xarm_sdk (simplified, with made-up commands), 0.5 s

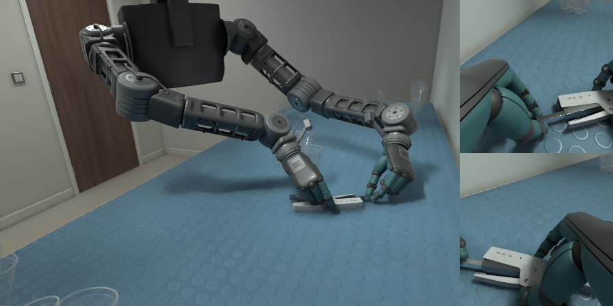R 597 162 16, 22 45 -86, 90 -43 0, 24, tips 16 20 124, 16 74 126, 7 45 63, -10 43 56. L 633 271 17, -20 -54 -82, -94 34 0, 0, tips 16 -37 124, 16 -58 125, 6 -44 64, -10 -42 57. Base. Camera 1071 -292 365, -87 38 -31, 42 90 -9
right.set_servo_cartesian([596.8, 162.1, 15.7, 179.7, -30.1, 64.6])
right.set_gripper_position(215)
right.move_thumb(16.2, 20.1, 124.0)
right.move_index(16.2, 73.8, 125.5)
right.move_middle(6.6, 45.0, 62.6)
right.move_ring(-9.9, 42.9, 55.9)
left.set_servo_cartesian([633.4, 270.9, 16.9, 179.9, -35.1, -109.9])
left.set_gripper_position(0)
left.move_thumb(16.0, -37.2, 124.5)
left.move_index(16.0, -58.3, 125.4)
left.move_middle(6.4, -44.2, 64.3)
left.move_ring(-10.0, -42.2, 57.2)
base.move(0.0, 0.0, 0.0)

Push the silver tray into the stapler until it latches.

right.set_servo_cartesian([597.3, 160.9, 16.5, 179.7, -30.1, 64.4])
right.set_gripper_position(80)
right.move_thumb(18.0, 45.3, 116.9)
right.move_index(18.6, 47.5, 118.2)
right.move_middle(6.5, 45.0, 62.5)
right.move_ring(-9.8, 42.9, 55.8)
left.set_servo_cartesian([632.7, 294.8, 16.8, 179.8, -35.0, -109.8])
left.set_gripper_position(90)
left.move_thumb(15.0, -29.0, 124.4)
left.move_index(14.9, -64.5, 125.3)
left.move_middle(6.4, -43.4, 71.9)
left.move_ring(-10.0, -40.1, 64.8)
base.move(-0.1, 0.1, 0.0)
